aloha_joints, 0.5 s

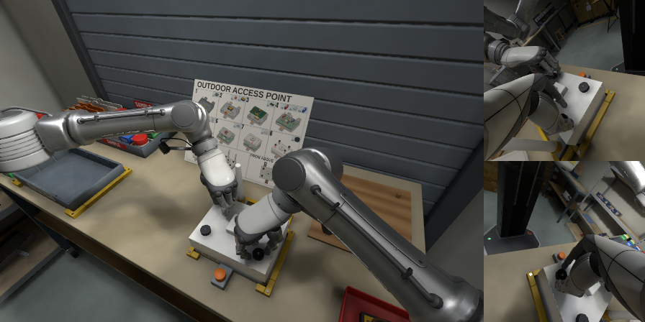R joints 45 56 -39 114 106 -86 -60, 515 -193 90, 1 0 -100, -50 87 0, 15, tips 15 29 134, 16 73 135, 7 47 80, -11 44 72. L joints 78 25 -68 78 113 -73 -66, 610 -65 92, 1 0 -100, 60 80 0, 14, tips 15 -29 134, 17 -73 136, 7 -47 80, -11 -43 71. Torso joints 744. Base. Camera 262 -271 573, 71 28 -64, 32 -95 -6
[1.353, 0.438, -1.191, 1.353, 1.972, -1.278, -1.148, 0.14, 0.015, -0.029, 0.134, 0.017, -0.073, 0.136, 0.007, -0.047, 0.080, -0.011, -0.043, 0.071, 0.784, 0.970, -0.682, 1.987, 1.848, -1.494, -1.055, 0.14, 0.015, 0.029, 0.134, 0.016, 0.073, 0.135, 0.007, 0.047, 0.080, -0.011, 0.044, 0.072, 0.744, 0.000, 0.000, 0.000]

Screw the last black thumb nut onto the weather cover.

[1.349, 0.422, -1.181, 1.313, 1.944, -1.240, -1.089, 0.13, 0.015, -0.029, 0.134, 0.016, -0.073, 0.136, 0.007, -0.047, 0.080, -0.011, -0.043, 0.071, 0.786, 0.969, -0.683, 1.989, 1.846, -1.493, -1.051, 0.14, 0.015, 0.028, 0.134, 0.017, 0.071, 0.136, 0.007, 0.047, 0.079, -0.011, 0.043, 0.072, 0.744, 0.000, 0.000, 0.000]
